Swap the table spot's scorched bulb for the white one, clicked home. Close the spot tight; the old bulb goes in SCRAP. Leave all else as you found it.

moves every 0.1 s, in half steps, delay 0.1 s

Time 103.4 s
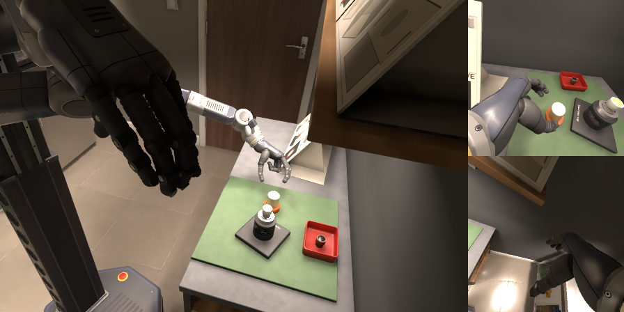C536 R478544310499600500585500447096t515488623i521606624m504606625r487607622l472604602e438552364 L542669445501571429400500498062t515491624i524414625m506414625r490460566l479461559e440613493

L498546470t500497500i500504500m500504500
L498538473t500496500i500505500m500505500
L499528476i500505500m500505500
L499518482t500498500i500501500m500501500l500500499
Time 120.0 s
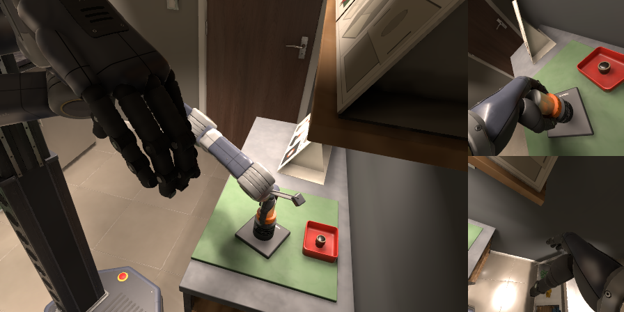C536 R478544310500600500585500447096t515488623i521606624m504606625r487607622l472604602e438552364 L532664405500600500442500418052t514486624i521419626m504420625r488425622l473423609e474618448

L497498500500608500500t501487499i500509499m500503500
L497498500500608500500t501489499i500508499e463494598
L498498499500608500500t500491499i500507499m500502500
L497498498499608502500t500492499e475466590
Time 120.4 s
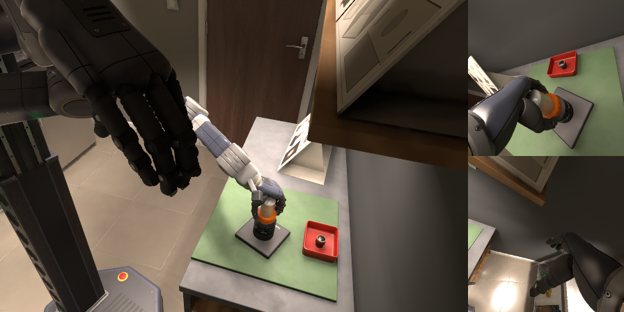C536 R478544310499600500585500447096t515488623i521606624m504606625r487607622l472604602e438552364 L532665405500600501403500476052t515487624i521419625m504420625r488426622l473423609e468618465

L496498499497608500500i500506500
L496498499497596500500t501493500i500507500e505438565
L497498498500582500500i500508500
L497500498500576500500t501492499i500509499m501504499
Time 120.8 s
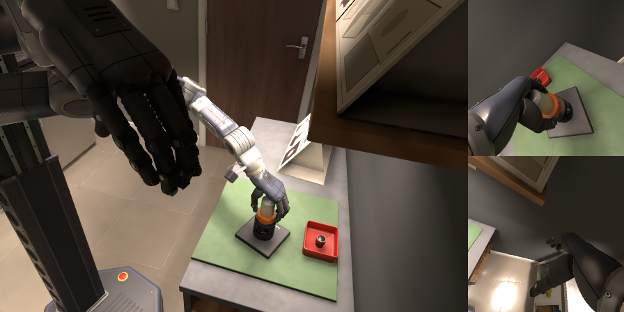C536 R478544310500600500585500447096t515488623i521606624m504606625r487607622l472604602e438552364 L532665405500600501417500556053t515487625i521418625m504419625r488426622l473423609e467605484

L496498499499572502500t501490499i500509499
L497498500499568502500
L497498498499568502500t501491499
L497498498502574501500
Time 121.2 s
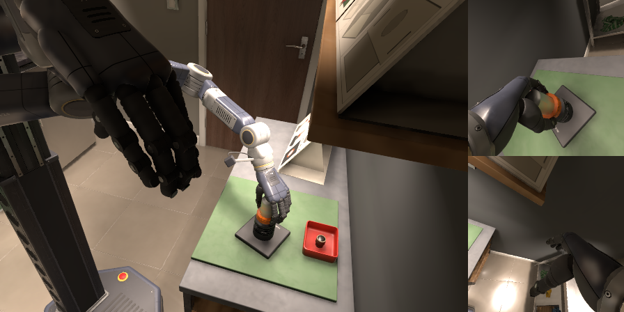C536 R478544310500600500585500447096t515488623i521606624m504606625r487607622l472604602e438552364 L532665405500600501456500590052t514486624i521418625m504419625r488426622l473423609e471597485

L496498499500580500500
L496498499499586502500
L496498499500596500500e558486423
L496498499500604500500
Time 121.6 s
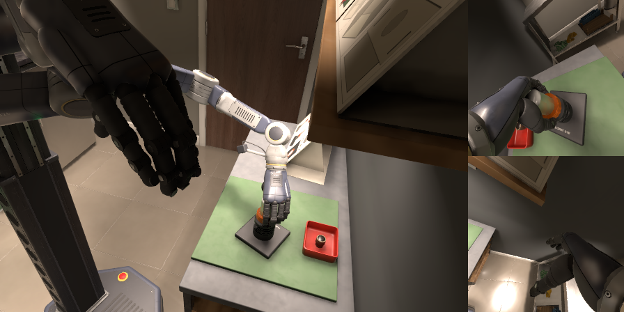C536 R478544310500600500585500447096t515488623i521606624m504606625r487607622l472604602e438552364 L532665405500600500519500598053t513486624i521418625m504419625r488426622l473423609e480598473

L496498499500608500500t503491500
L496498499500600500500
L496496499500560500500
Lt501490499i500507500m500502500
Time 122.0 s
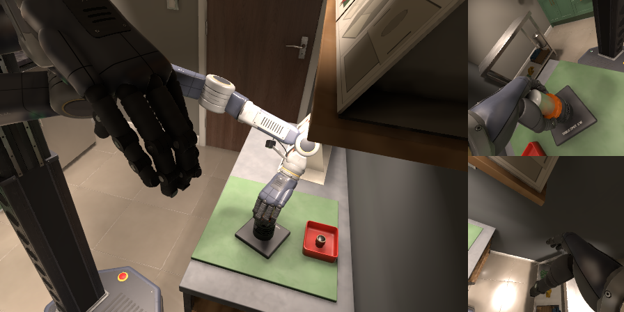C536 R478544310499600500585500447096t515488623i521606624m504606625r487607622l472604602e438552364 L533665404500600500574500567053t515488625i521419625m504420625r488426622l473423609e489594454

hold
hold
L494498501t500493500i500505500m500501500
Lt501498500i500502500m500501500
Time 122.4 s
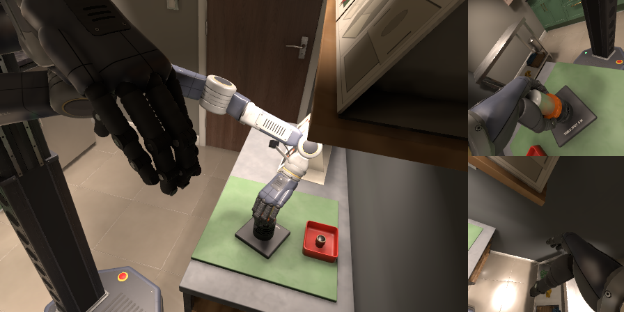C536 R478544310500600500585500447096t515488623i521606624m504606625r487607622l472604602e438552364 L532665405500600500576500565053t515487625i521419626m504420625r488426622l473423609e490593451

L494498501500498500500t501501500i500499500m500499500r500499500l500499500
L494498501500488500500t501502500i500498500m500498500r500497500l500497500e500494513
L496498502501452498500t501503500i500496500m500496500r500496500l500496500
L497498500501414498500t501504500i500495500m500495500r500494500l500494500
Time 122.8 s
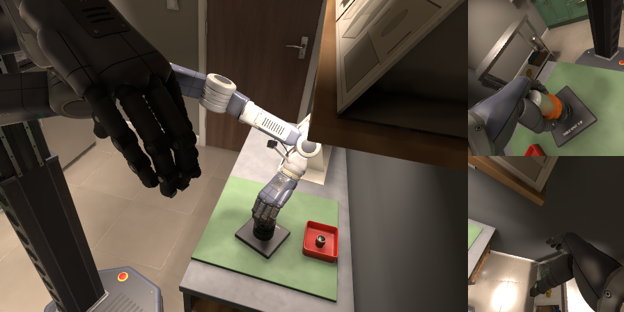C536 R478544310499600500585500447096t515488623i521606624m504606625r487607622l472604602e438552364 L532665405500600501565499576058t515491625i521417626m504418625r488423622l473421609e488593458

L496498502498394499500t500504500m500495500r500489500l501491500
L497496500498392499500l501493500e438524596
L498496499500402500500t500501500
L497498498500412500500l500499500
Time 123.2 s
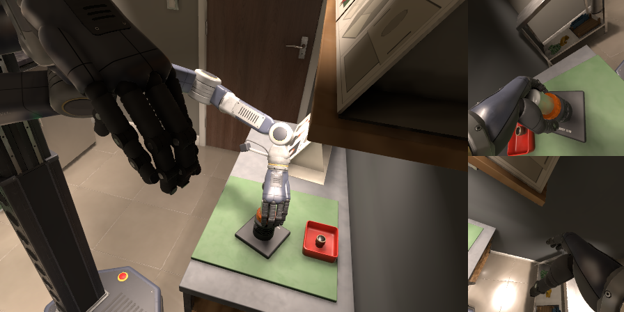C536 R478543310500600500585500447096t515488623i521606624m504606625r487607622l472604602e438552364 L532665405500600501493499600066t515494625i521413626m504413625r488412622l473412609e476598479

L495498496498418499500l499499500
L495498496498422499500l499499500e473504527
L497498498500426500500e468534508
L498498499500426500500e468552493
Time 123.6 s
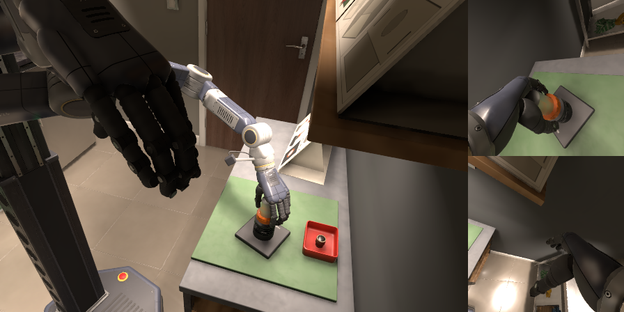C536 R478544310499600500585500447096t515488623i521606624m504606625r487607622l472604602e438552364 L532665404500600501439499579066t515494625i521413626m504413625r488412622l472411609e468601485

L499498502500424500500
L500498500500422500500
L500498500501414498500
L500498500501400498500e500556432
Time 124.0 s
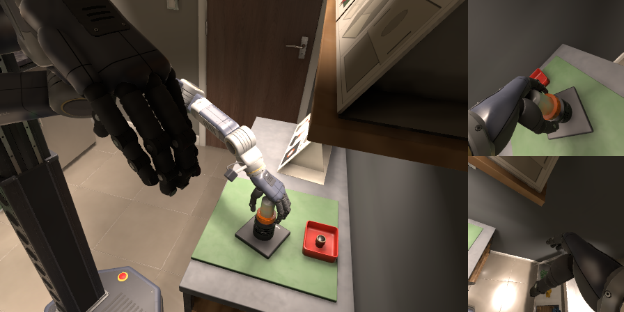C536 R478544310500600500585500447096t515488623i521606624m504606625r487607622l472604602e438552364 L532665404500600500405500531066t515494625i521413626m504413625r488412622l472411609e463614479

L499500502503392500500
L497500500503390500500e533528406
L497500500502390501500
L497500500502390501500e546498399
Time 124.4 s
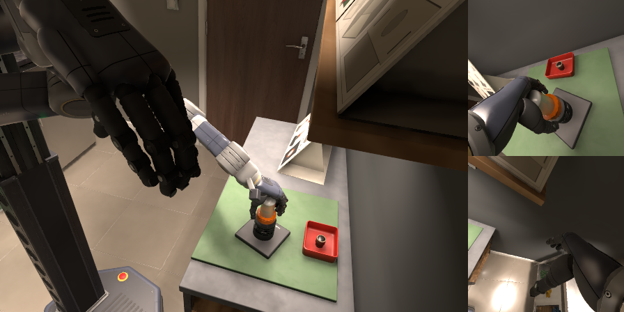C536 R478544310500600500585500447096t515488623i521606624m504606625r487607622l472604602e438552364 L533664404500600499412500452066t515494625i521413626m504413625r488412622l472411609e468621460

L494502501502392501500e551480403
L494500501502392501500m500501500
L496498499502390501500t500496500i500504500m500505500r500505500l500505500
L496498499502392501500e534464405
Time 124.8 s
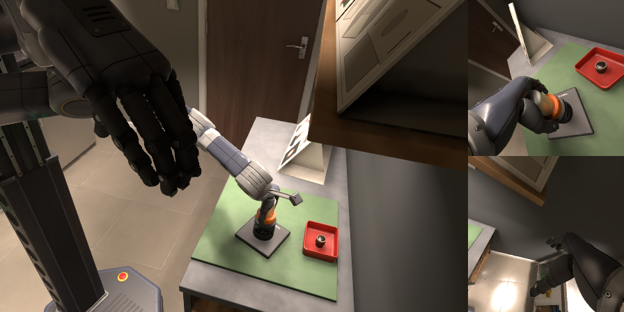C536 R478544310500600500585500447096t515488623i521606624m504606625r487607622l472604602e438552364 L533665405500600499476499403064t515493625i521414626m504415625r488413622l472412609e476617439

L494496498502422501500t500496500i500504500m500505500l500505500
L496496499500466500500t500496500i500504500m500504500r500504500l500503500
L497498500500494500500t500496500i500504500
L497498500500504500500t500496500i500499500m500501500
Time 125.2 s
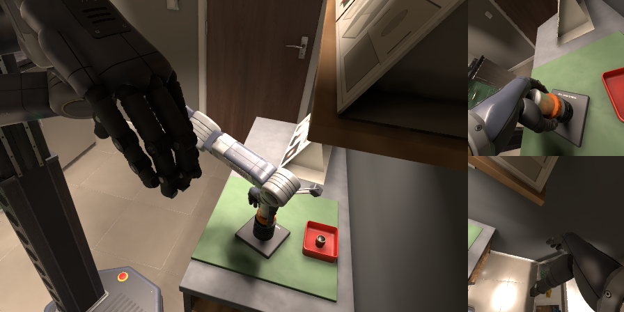C536 R478544310500600500585500447096t515488623i521606624m504606625r487607622l472604602e438552364 L532665405500600500511500401055t515489625i521418626m504419625r488419622l472418609e479613431

L497498500500532500500t500495500i499502500m500501500r500504500l500504500
L497498500500574500500t500487498i499507499m500504499
L497498500501600498500t500480497i500512499m500506499e477528581
L497498500501608498500t500480497m500506499
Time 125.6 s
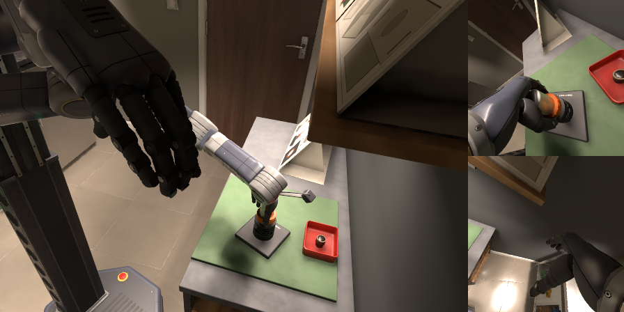C536 R478544310500600500585500447096t515488623i521606624m504606625r487607622l472604602e438552364 L532665404500600500474500403053t516487624i521418626m504419625r488423622l472421609e477616437

L497498500500608500500i500513499m501509499r500503500l500502500e469514595
L497498500500608500500t501483498i500511499m501508499
L497498500500608500500t500486498i500509499m500506499l500502500e460498596
L498498499500608500500t500489499i500507499m500505499
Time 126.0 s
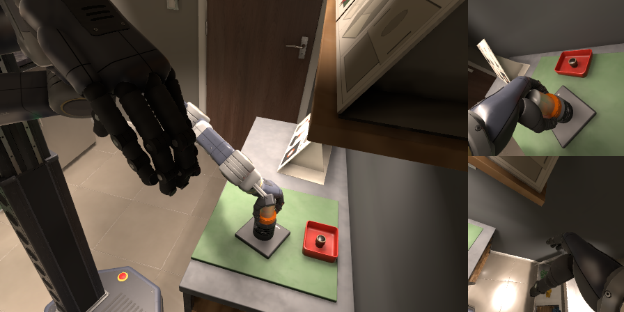C536 R478544310499600500585500447096t515488623i521606624m504606625r487607622l472604602e438552364 L532665405500600501407500462052t515487624i522419626m504420626r488425622l472424609e468619463

L497498498499608502500t500492499i499505499m500504499e471472589
L497498498499608502500t500493499
L497500498500602500500t500494500i500504500e504442569
L496498499498588499500i500505500
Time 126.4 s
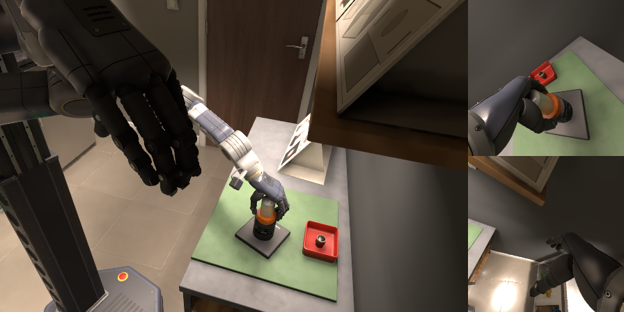C536 R478544310499600500585500447096t515488623i521606624m504606625r487607622l472604602e438552364 L532665405500600501405499532053t515487624i521419625m504420625r488426622l472424609e464614477

L496498499499580502500t500491500i500506500
L497500498499574502500t500490499i500508499m501505499
L498498499499570502500t501490499
L498498499500570500500i500507500
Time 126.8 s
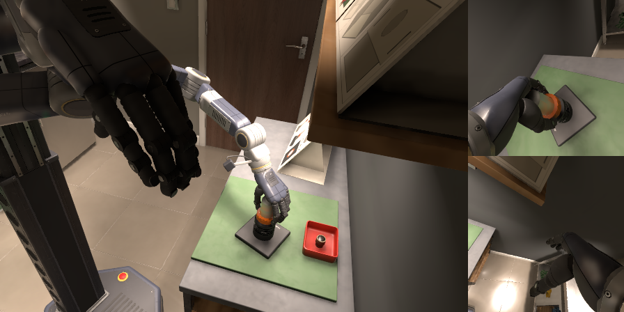C536 R478544310500600500585500447096t515488623i521606624m504606625r487607622l472604602e438552364 L532665405500600501444499583053t514487625i521419625m504420625r488426622l472424609e470599485

L498498499500576500500t501491499i500506500
L496498499499582502500
L496498499497590500500e546496442
L497498498498600499500t500492499
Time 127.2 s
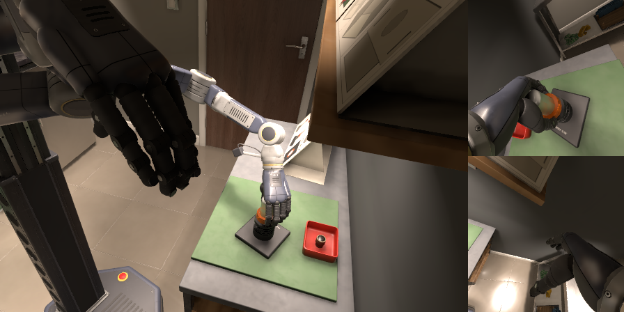C536 R478544310500600500585500447096t515488623i521606624m504606625r487607622l472604602e438552364 L532665405499600500502500600053t515487624i521419625m504420625r488426622l472424609e476599477

L497498498500606500500
L496498499500608500500
L496498499500596500500e551466380
L496498499500554500500
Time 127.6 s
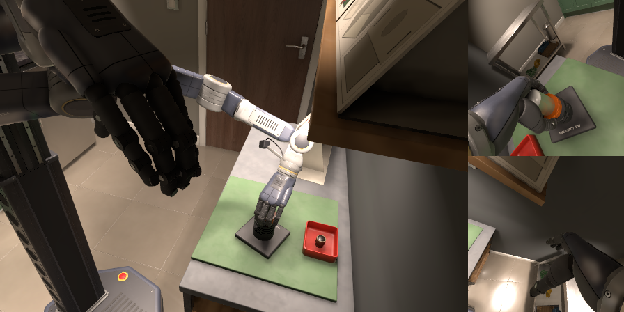C536 R478544310499600500585500447096t515488623i521606624m504606625r487607622l472604602e438552364 L532665405499600500571500571053t515488624i521420626m504421625r488426622l472424609e489594454

L496498499501518498500
Li500504500m500502500
L496498502
Lt499494500i500502500m500501500
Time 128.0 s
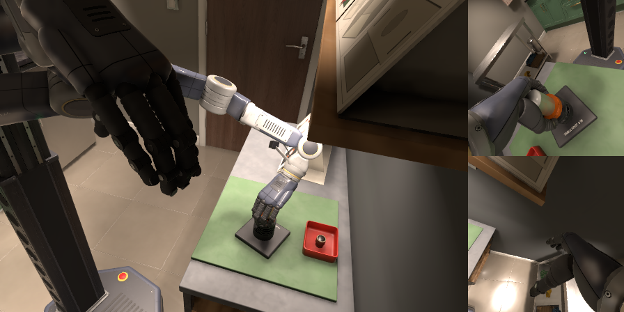C536 R478544310500600500585500447096t515488623i521606624m504606625r487607622l472604602e438552364 L532665404500600500576500565053t516488624i521420626m504421625r488426622l472424609e490593451

L497498500500498500500t500499500i500501500m500501500
L496498499500496500500t501501500i500499500m500499500r500499500l500499500
Lt501503500i500498500m500498500r500497500l500497500
L496498502500484500500t500503500i500496500m500496500r500496500l500496500
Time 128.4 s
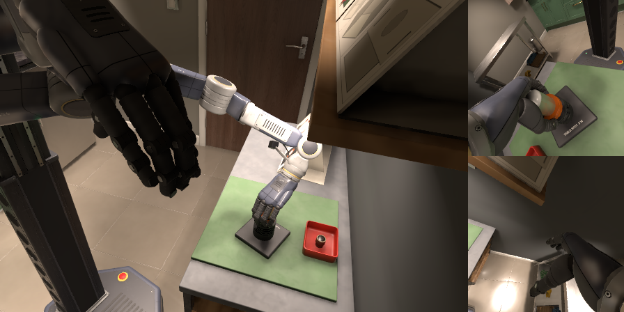C536 R478544310500600500585500447096t515488623i521606624m504606625r487607622l472604602e438552364 L532665404500600500575500566056t516491624i521419626m504420625r488424622l472423609e490593451

L496498502501444498500t500505500i500494500m500494500r500493500l500493500
L496498502501408498500t500503500m500494500r500489500l500489500e456526605
L496498502498394499500t499501500
L494498501498394499500e437524593
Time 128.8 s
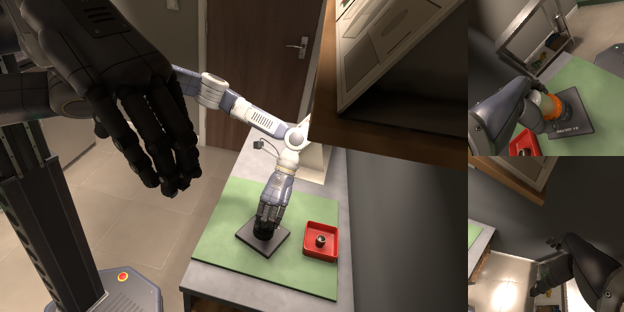C536 R478544310499600500585500447096t515488623i521606624m504606625r487607622l472604602e438552364 L532665405500600501536499593066t516495624i522413626m504414625r488415622l472412609e484596465

L497496498500402500500
L497496498500412500500
L497498498498418499500
L495500496498422499500e468516521
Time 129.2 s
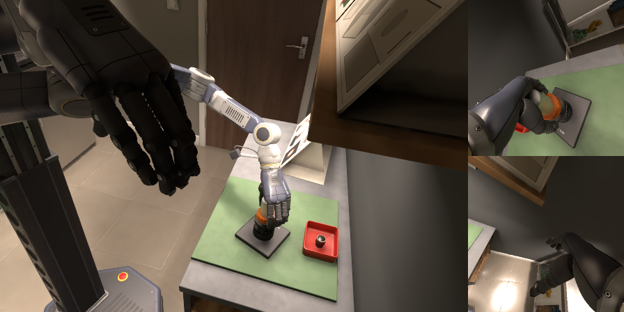C536 R478544310500600500585500447096t515488623i521606624m504606625r487607622l472604602e438552364 L532665405500600501460499592066t515494624i521413626m504413625r488412622l472410609e471599484

L496498499500424500500e463546502
L497498500500424500500
L499498502500422500500
L500498500500418500500
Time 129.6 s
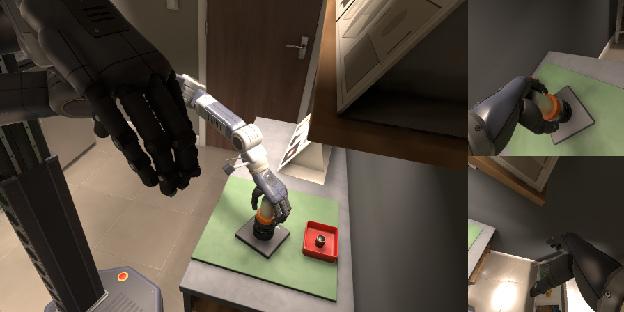C536 R478544310500600500585500447096t515488623i521606624m504606625r487607622l472604602e438552364 L532665404499600500417499555066t515494624i521413626m504413625r488412622l472410609e464609482

L498498499501406498500
L498500499503396500500
L499500502503390500500e525536410
L498502503503390500500
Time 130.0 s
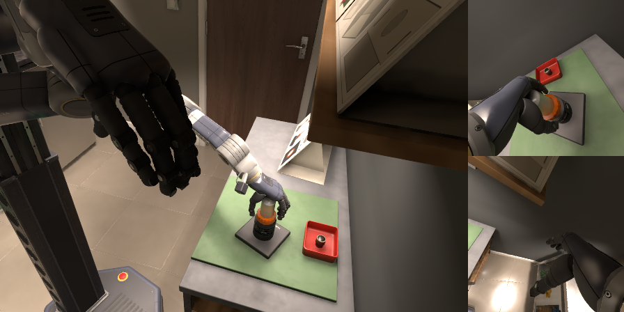C536 R478544310500600500585500447096t515488623i521606624m504606625r487607622l472604602e438552364 L532665404500600499401500484066t515494624i521413626m504413625r488412622l472410609e464621467

L497500500502390501500e547502402
L494502501502390501500
L496500502503390500500e551474403
L496498499502392501500t500495500i500503500m500504500r500504500l500503500
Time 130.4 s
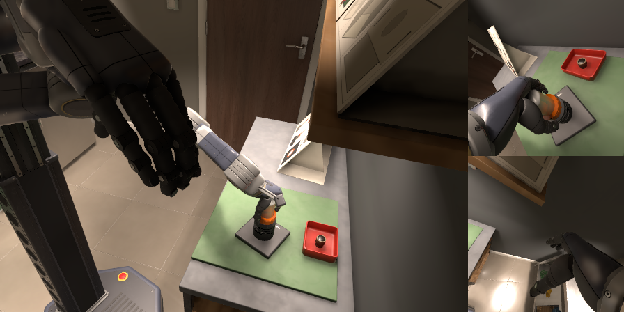C536 R478544310500600500585500447096t515488623i521606624m504606625r487607622l472604602e438552364 L532665405500600500445500416066t515494624i521413626m504413625r488412622l472410609e473620447

L497496498502392501500t500494500m500505500l500504500
L494498498502400501500i500504500m500505500r500504500l500504500
L494498498500438500500t500495500i500504500m500505500r500505500l500504500
Li500504500
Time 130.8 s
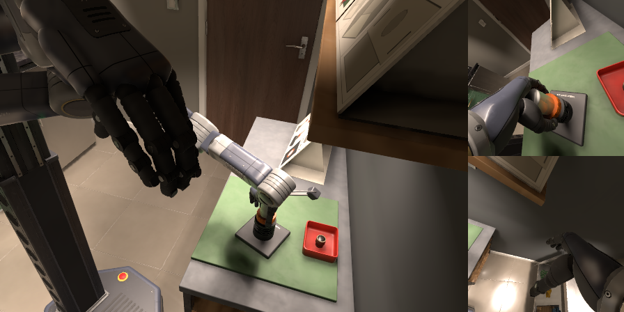C536 R478544310499600500585500447096t515488623i521606624m504606625r487607622l472604602e438552364 L532665404500600500510500400056t515488624i522417626m504418626r488417622l472416609e479614430

L496498502500500500500i499501500m500501500r500505500l500504500
L497498500500512500500t501489499i499505499m500503499e504498508
L497498500500548500500t501481497i499509499m500505499
L497498500500586500500t500479497i500510499m500506499
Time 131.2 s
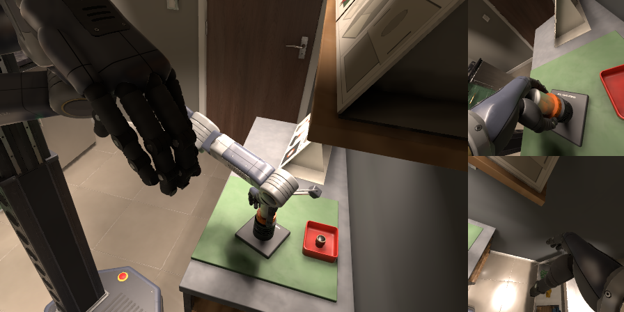C536 R478544310500600500585500447096t515488623i521606624m504606625r487607622l472604602e438552364 L532665404500600500503500400053t516486624i521418625m504418625r488422622l472420609e479614431

L497498500500604500500t500479497i500512499m500508499r500502500l500502500e473526586
L497498500500608500500t500481497r500503500l500503500
L499498502500608500500t501484498i500510499e463516596
L497498500500608500500t501487498i500508499m501506499
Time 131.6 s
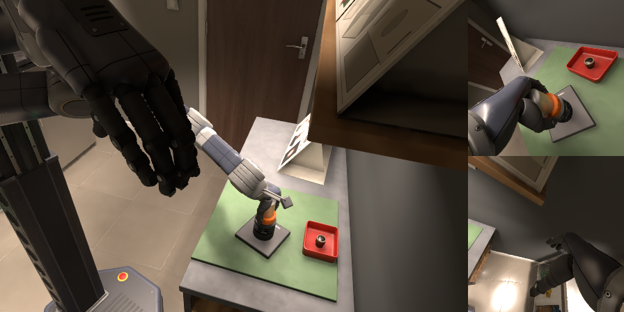C536 R478544310500600500585500447096t515488623i521606624m504606625r487607622l472604602e438552364 L532665404500600500425500434052t515486624i521418625m503419625r488425622l472422609e471620454

L497498500500608500500t500489499i500506500m501505499e459498598
L498498499498610499500t500491499i499505500m501504499
L498498499498610499500t500492499e475466587
L497498498500606500500
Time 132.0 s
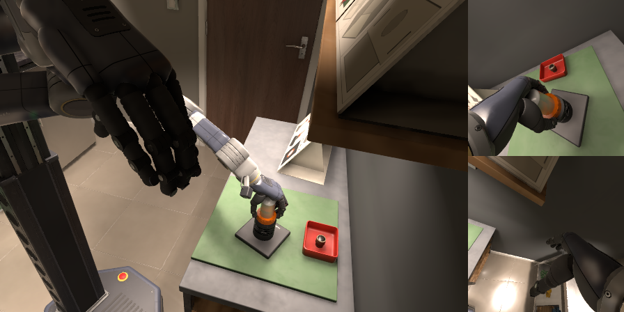C536 R478544310500600500585500447096t515488623i521606624m504606625r487607622l472604602e438552364 L532665405500600500401500511053t515487624i521418625m504419625r488425622l472423609e463617474

L497498498500596500500t500490499
L497498498499586502500t500488499i500507500e525434545
L497498498499580502500m500506499
L497498498497574500500
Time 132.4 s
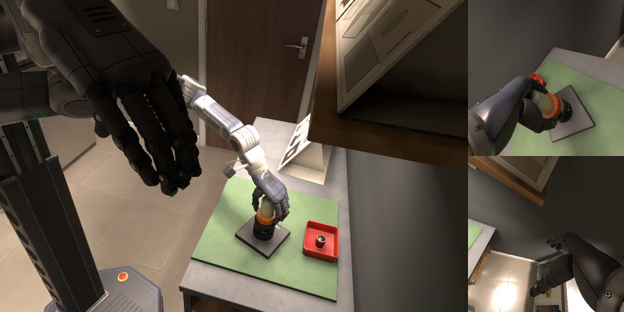C536 R478544310500600500585500447096t515488623i521606624m504606625r487607622l472604602e438552364 L532665405499600501429499571053t514486624i521418626m504419625r488425622l472423609e467604484

L497498498498570499500
L497498498500572500500
L497498498500580500500t501489499i500505500m501504500
L497498498500586500500t501490499i500505499
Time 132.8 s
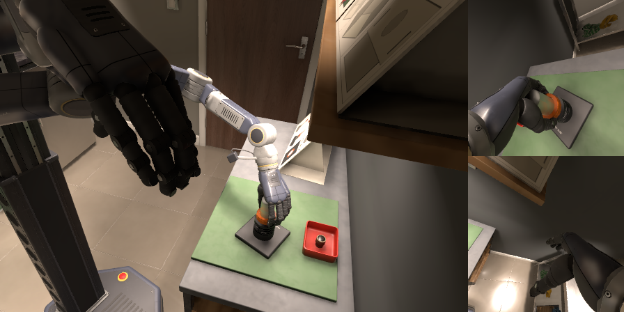C536 R478544310500600500585500447096t515488623i521606624m504606625r487607622l472604602e438552364 L532665405500600501469499595053t514487624i521419626m503419625r488425622l472423609e471601483

L497498498499594502500e556486432
L497498498499604502500
L495498496498608499500t501491499i500504500
L494500498498608499500t500491499e560464374
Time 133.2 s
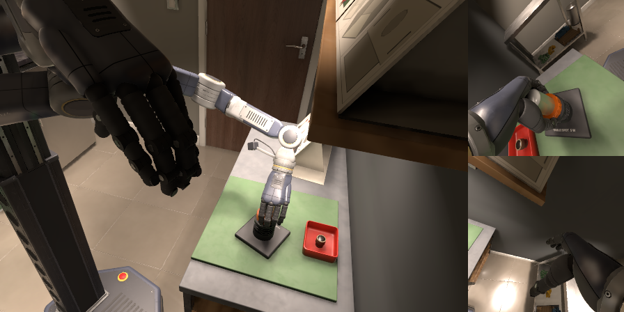C536 R479544310499600500585500447096t515488623i521606624m504606625r487607622l472604602e438552364 L533665405500600500550500587053t515487624i521419625m504420626r488425622l472423609e485597463

L494498498500576500500m500503499
L494496498501532498500t500490499
R494498501 L494498501501508498500
L494498501t499487499
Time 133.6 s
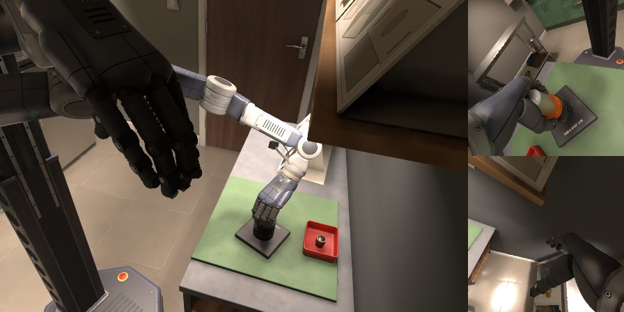C536 R478544310499600500585500447096t515488623i521606624m504606625r487607622l472604602e438552364 L532665404500600500576500565053t516488624i522419625m504420625r488425622l472423609e490593451

Lt499488499
Lt500495500i500502500m500501500
L496498499500498500500t501501500i500499500m500499500
L496498499500496500500t501502500i500498500m500498500r500498500l500498500
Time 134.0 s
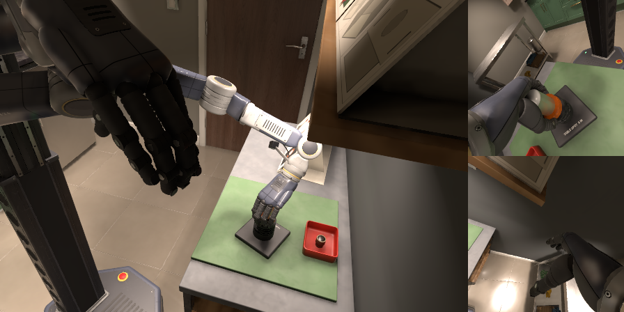C536 R478544310500600500585500447096t515488623i521606624m504606625r487607622l472604602e438552364 L532665404500600500576500565055t516489624i522419626m504420625r488425622l472423609e490593451

L496498499501494498500t500503500i500497500m500497500r500496500l500496500
L496498502503466500500t500503500i500496500m500496500r500495500l500495500
L496500502503424500500t499504500i500495500m500494500r500489500l501492500e465524587
L496500502500400500500m500496500
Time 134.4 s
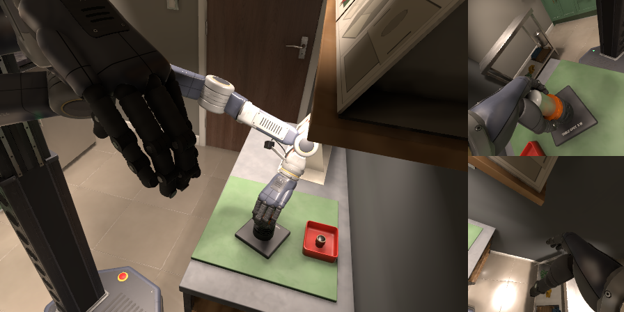C536 R478544309499600500585501447096t515488623i521606624m504606625r487607622l472604602e438552364 L532666404500600501555499584063t516493624i522414626m504415625r488418622l472416610e486596461

L496498502498392499500t499501500e435530602
L497496500500398497500l500498500
L497496500500408497500i499500500l500498500
L497498498500414500500e463498547
